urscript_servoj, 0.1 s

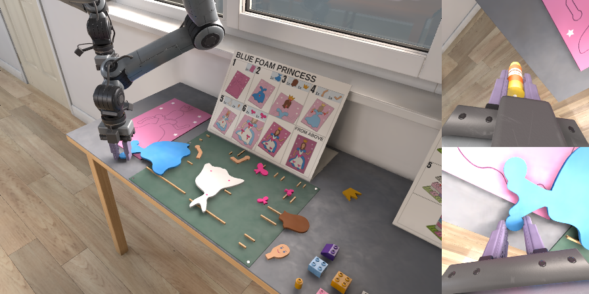R joints 38 0 -129 95 -56 -56 -10, 28 -12 729, 0 0 -100, 29 -96 0, 29. L joints 50 46 -96 110 -64 -37 77, 295 202 822, 0 0 -100, -94 -34 0, 26. Torso joints 535. Base. Camera -641 -607 1391, 75 28 -60, 36 -93 0
servoj([0.6564, 0.0040, -2.2597, 1.6622, -0.9838, -0.9726, -0.1691]) # right
rq_move(176) # right
servoj([0.8794, 0.8016, -1.6744, 1.9232, -1.1155, -0.6465, 1.3394]) # left
rq_move(185) # left
set_torso([0.535])
set_base([0.000, 0.000, 0.0000])

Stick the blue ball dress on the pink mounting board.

rq_move(207) # right
rq_move(214) # left
